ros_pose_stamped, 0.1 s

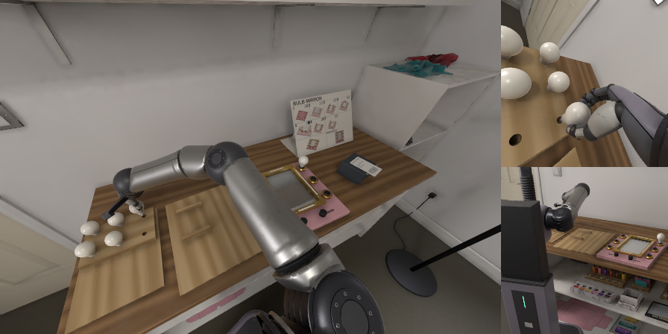R 637 38 95, 0 0 -100, 96 29 0, 39, tips 12 12 104, 20 64 105, 5 64 105, -9 34 49. Base. Head -40 43. Camera 115 -54 600, 56 -47 -68, -64 -76 0
pose: {position: {x: 0.6372, y: 0.0385, z: 0.0947}, orientation: {x: 0.595, y: 0.804, z: 0.000, w: 0.000}}
gripper: {position: 0.0388}
thumb: {thumb_x: 0.0125, thumb_y: 0.0125, thumb_z: 0.1045}
index: {index_x: 0.0202, index_y: 0.0638, index_z: 0.1054}
middle: {middle_x: 0.0050, middle_y: 0.0639, middle_z: 0.1052}
ring: {ring_x: -0.0087, ring_y: 0.0338, ring_z: 0.0495}
base: {forward: 0.0000, left: 0.0000, turn_left: 0.000}
head: {pan: -0.700, tilt: 0.749}

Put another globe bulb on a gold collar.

pose: {position: {x: 0.6373, y: 0.0384, z: 0.1011}, orientation: {x: 0.596, y: 0.803, z: 0.000, w: 0.000}}
gripper: {position: 0.0241}
thumb: {thumb_x: 0.0135, thumb_y: 0.0293, thumb_z: 0.1015}
index: {index_x: 0.0191, index_y: 0.0552, index_z: 0.1034}
middle: {middle_x: 0.0050, middle_y: 0.0553, middle_z: 0.1031}
ring: {ring_x: -0.0087, ring_y: 0.0343, ring_z: 0.0488}
